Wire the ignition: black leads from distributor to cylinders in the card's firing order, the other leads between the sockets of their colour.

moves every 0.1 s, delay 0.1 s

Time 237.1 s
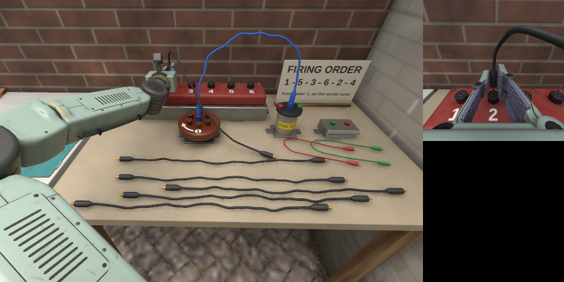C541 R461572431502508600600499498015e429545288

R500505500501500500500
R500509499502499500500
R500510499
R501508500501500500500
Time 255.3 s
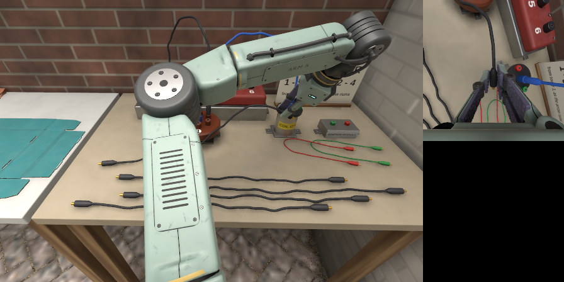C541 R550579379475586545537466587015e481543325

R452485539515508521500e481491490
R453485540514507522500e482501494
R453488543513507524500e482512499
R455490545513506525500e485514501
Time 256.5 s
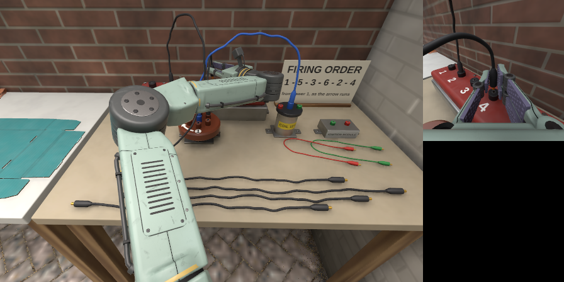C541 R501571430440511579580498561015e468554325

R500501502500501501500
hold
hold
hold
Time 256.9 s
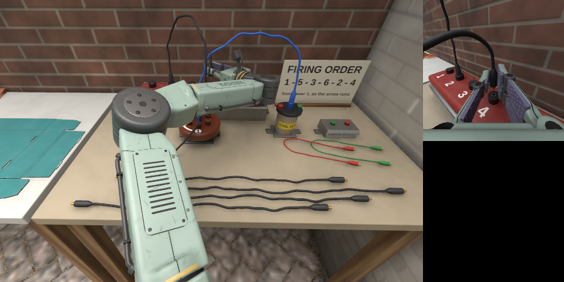C541 R500571431441508580580500560015e468554325

hold
R501506500
R501511500
R501512500501500500500
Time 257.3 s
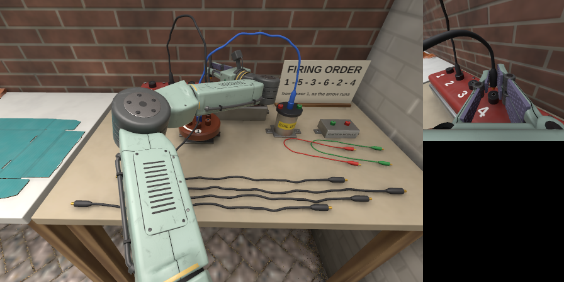C541 R500572431441509580580500560015e468555325

R500509500
R500509500
R500512501499500499500
R500517501497500498500
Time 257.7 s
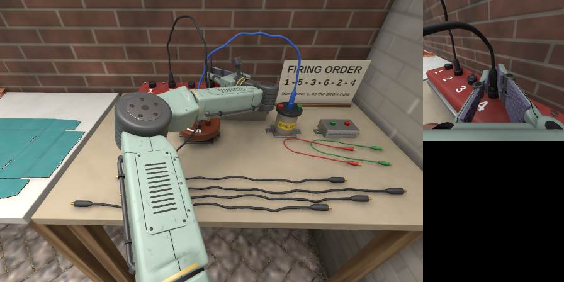C541 R500576431441507580580499560015e468557326

R500519502496500498500
R500519502
R500514501
R500507501498500499500
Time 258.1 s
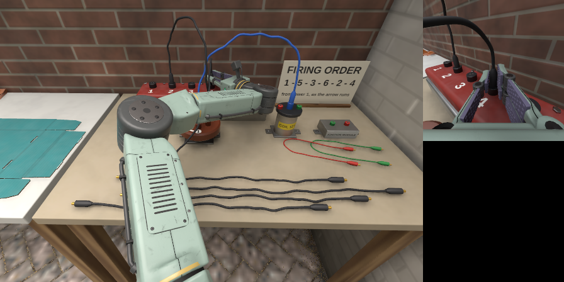C541 R500579432440508580580499560015e468559327

R500500500499500500500
R501499500
hold
R500499500500500500500
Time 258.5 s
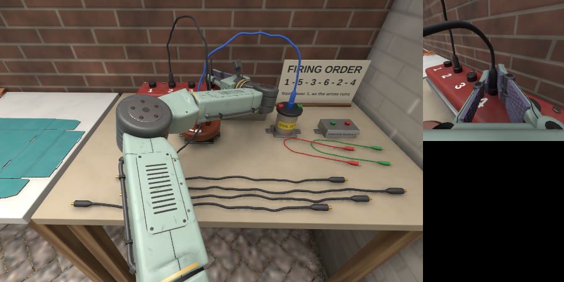C541 R500578431440508580580500560015e468558326

hold
R500499500500500500510
R501499500500500500509
hold
R500500500
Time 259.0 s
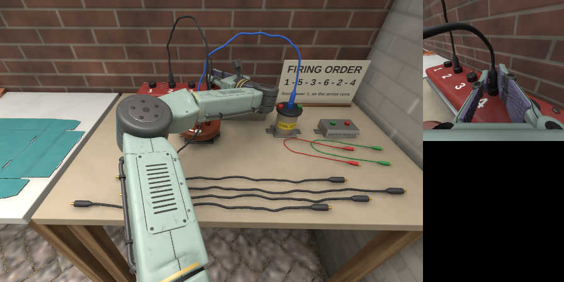C541 R500578431440508580580500560018e468558326

R500500498
R507498490
R515495480500502500500
R526491468497511501500e486482488
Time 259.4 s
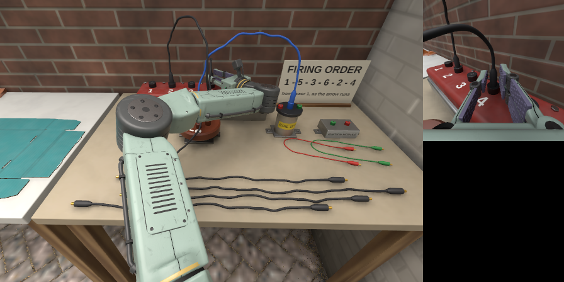C541 R502578430440509580580500560024e468558326

R534488459493520502500e470484481
R539487456493525502500e464493479
R542489457494527501500e466498480
R543492458495527501500e470509484
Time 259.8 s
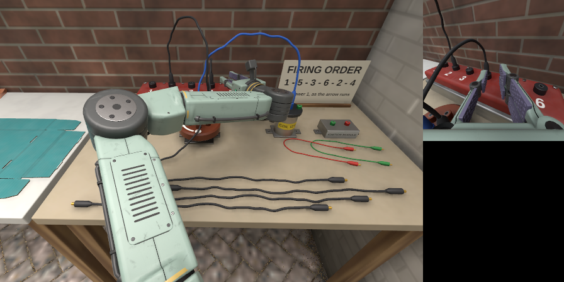C541 R515573414462514591592505538024e458553320

R544491456496527500500e473510485
R543493457497526499500
R545493455498527499500
R545494455499527498500
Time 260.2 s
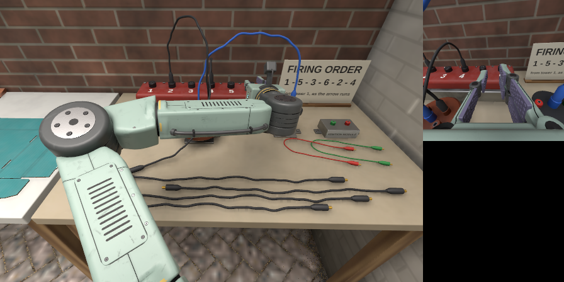C541 R533570396499519598600506500024e447555313

R544495456499527498500
R544496455500527497500
R544496456500526497500
R543498462500525497500
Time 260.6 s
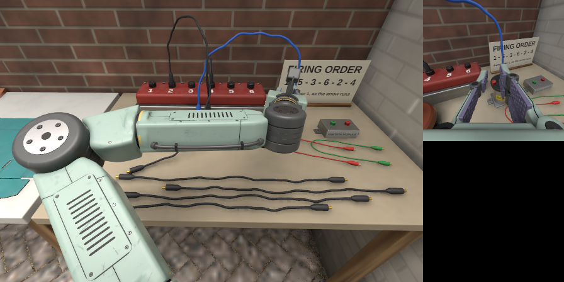C541 R552567377536520591593503463024e441558308

R540499469501525496500e494513499
R517500481502526496500e478512481
R492500492503526496500e462510462
R479498497503525495500
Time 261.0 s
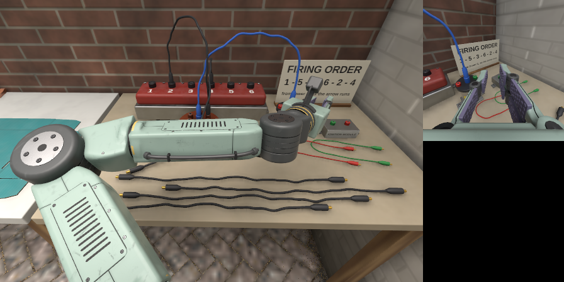C541 R566567364566516573574500433024e436562306

R479498497503523496500
R480497497504522498500
R481496497505521499500
R481495498505521499500
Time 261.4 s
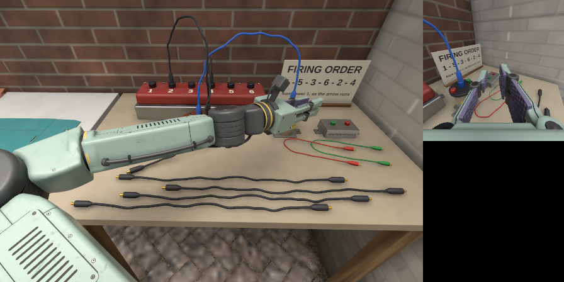C541 R558566362587510548548501412024e425557289

R479494497506522500500
R475492495509526502500e507484500
R472490493512529505500e505502511
R466491493515531509500e504514518
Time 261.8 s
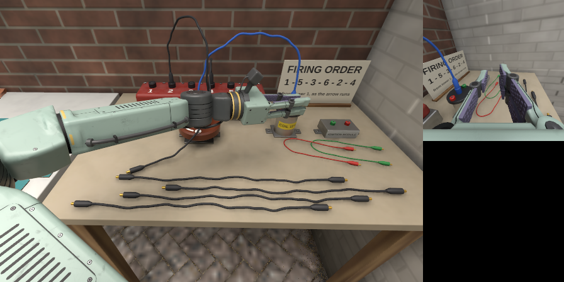C541 R549563360598507518517511402024e427546285

R463492492517530512500e507513521
R460493491520527515500e508507518
R457494491523524517500e508502513
R453498492525519521500e503501504
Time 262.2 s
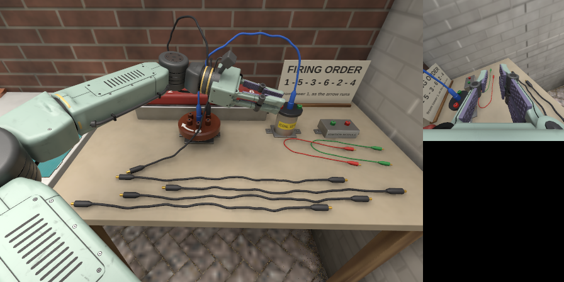C541 R534560356595524479472533410024e429550291

R449503493527513524500e497497493
R445508495527505525500e489495479
R442512496526499526500e483497469
R440516498524493527500e481498461
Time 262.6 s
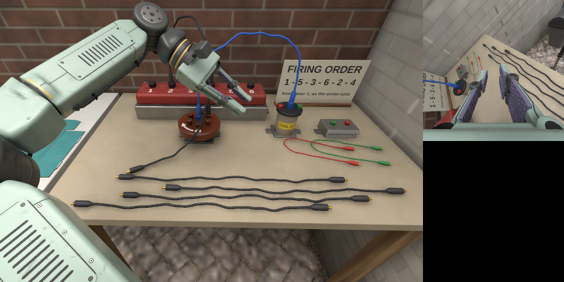C541 R512561353576561479443548433024e428549288

R436518500523488527500e480499454
R435518501519484526500e484494449
R435517502516480525500e487497453
R436516504512476523500e492496459
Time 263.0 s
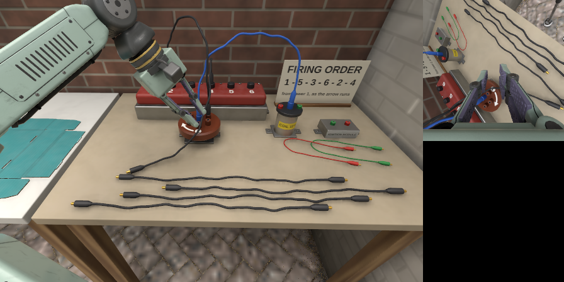C541 R485568352547587513435544438024e420548269

R435515506508473521500e495499470
R434513506503469519500e499496482
R437512507498467516500e501496496
R442510508493465511500e504495512
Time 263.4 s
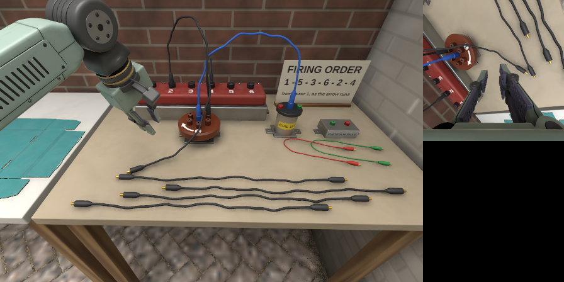C541 R458574354509594534450534420024e418547255

R448511508489464507500e506495523
R460512508486465501500e509493531
R470514507484467497500
R483513505486474495500
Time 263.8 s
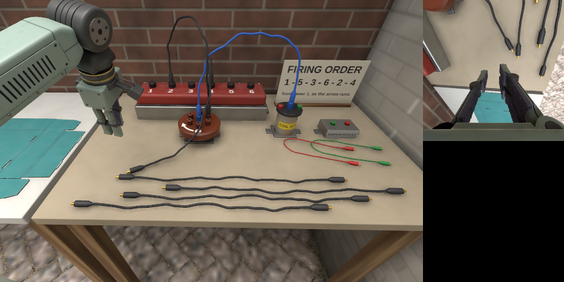C541 R436579357485597518493517402024e420545263

R492510503489482495500
R498505501494491497500
R500502501498497499500
hold
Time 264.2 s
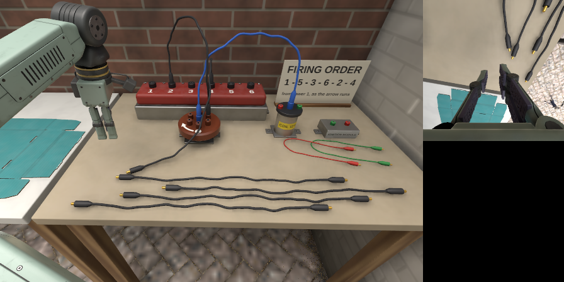C541 R431583358489599498521500402024e423545273

hold
R511505496500497500500
R521511493500493500500
R527518491500491500500
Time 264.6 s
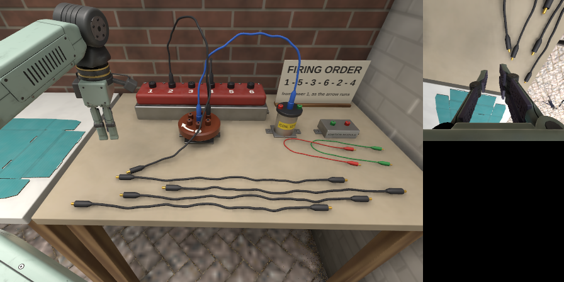C541 R432584358490599498523500403024e423545273

R528524490500490499500
R525531491500490499500
R521533493500490500500
R515533495500492500500
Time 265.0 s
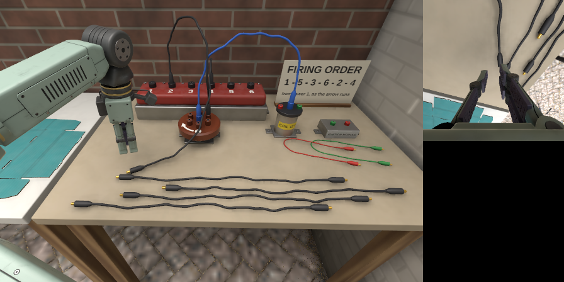C541 R444594354490599496537500407024e421547271

R511529497500494499500
R505522498500496499500
R502516499
R500510500
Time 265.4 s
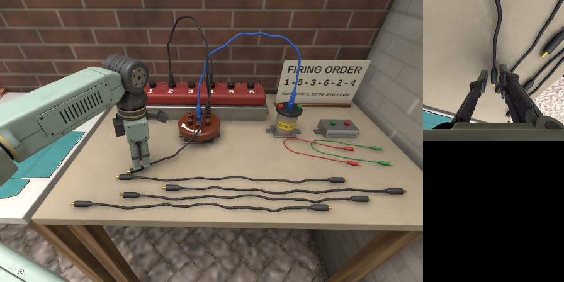C541 R449606352491599495546500411024e420551272

R499505501
R495501502
R491500503
R493501502
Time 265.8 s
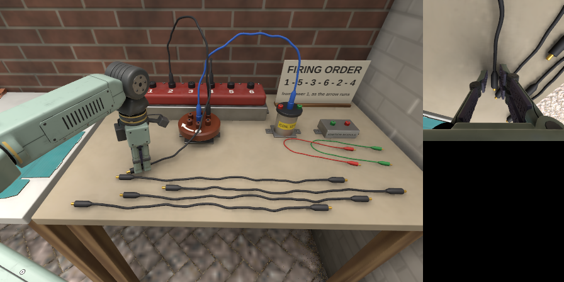C541 R448609353491599495546500411024e419552272

R497502501
R500504500
R500505500
R500504500
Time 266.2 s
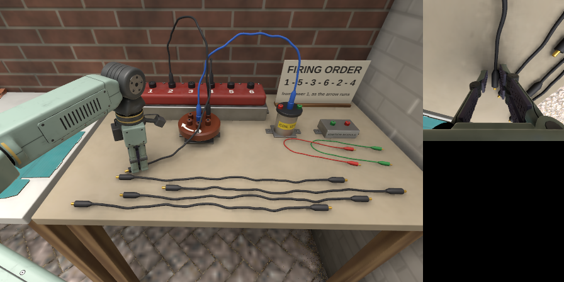C541 R446610353491599495546500411024e419553272

R500502500
R500502500500500500476
hold
hold
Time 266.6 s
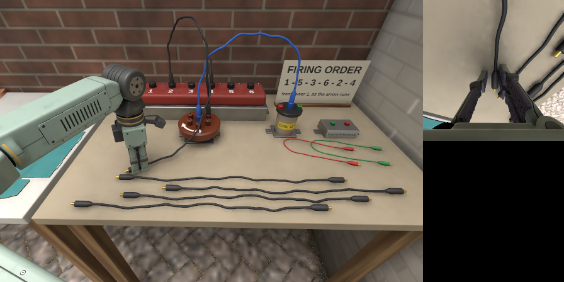C541 R446610353491600495546500411022e419553272

hold
hold
hold
hold
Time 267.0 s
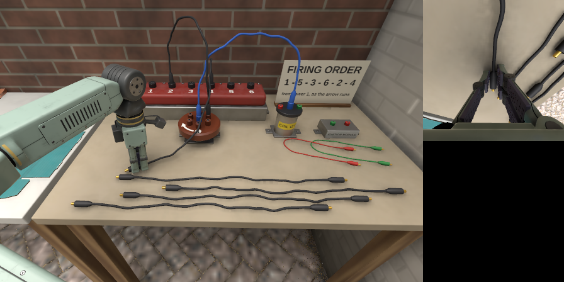C541 R446610353491600495546500411015e419553272

hold
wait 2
R499502501500500501510
R499502501500500501506
hold
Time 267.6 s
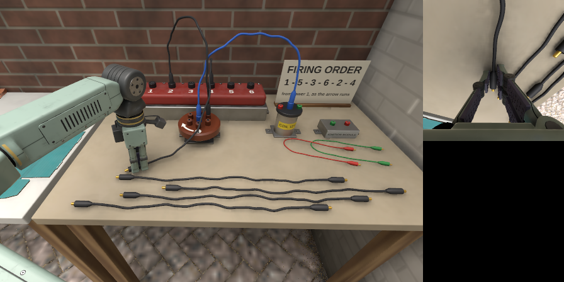C541 R446610353491599495546500411014e419553272

R500502499500500500500
R499501498
R497500498
R496500498
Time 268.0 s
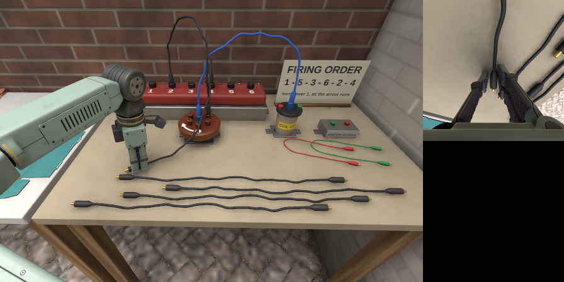C541 R446610353491600496546500411020e419553272

R497502499
hold
R499502500500500500480
hold
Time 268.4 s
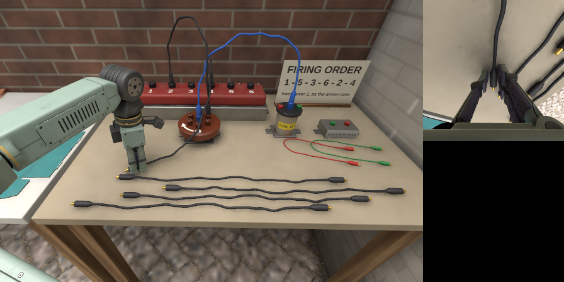C541 R445610353491600496546500411020e419553271

hold
hold
hold
hold
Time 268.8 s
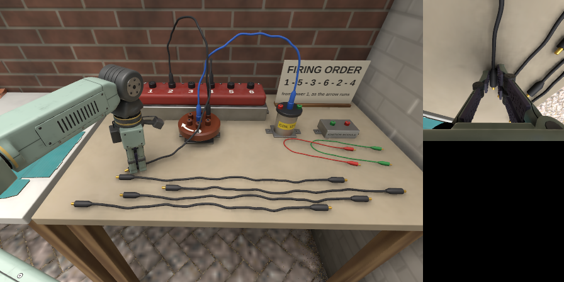C541 R445610353491600496546500411015e418553271

hold
hold
R506493498498502497500
R514484495496505493500
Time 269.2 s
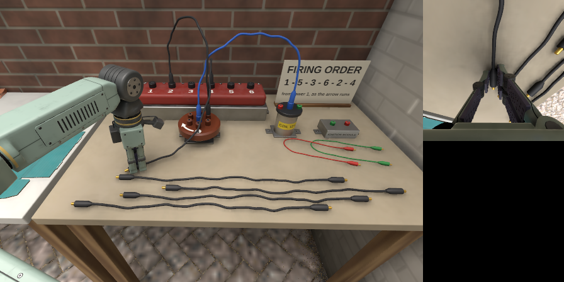C541 R445610353491600496546500411015e418553271

R529478487492509484500
R541476478487511475500
R542475470484511469500e498510504
R538473467482508467500e498506500
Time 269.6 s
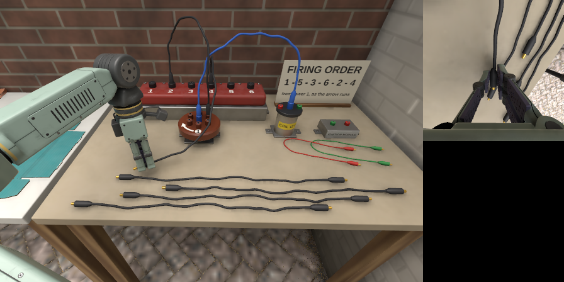C541 R456602347511598485534482408015e418555272

R532470466482506467500e497509499
R526469468482504467500e496509495
R522468472485502465500e494514493
R522466478488500464500e491525490
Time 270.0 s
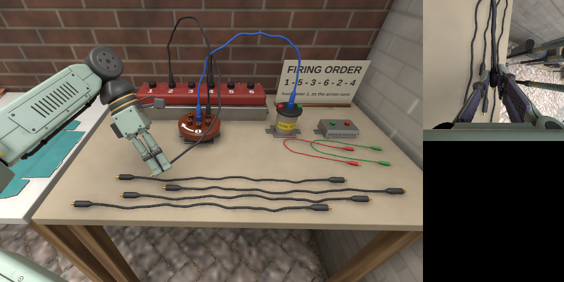C541 R470590333551576460508450414015e417558271

R524465487493496463500e490534489
R525466497498492464500e490538486
R528466508502486466500e491540484
R530470520504480470500e494537484
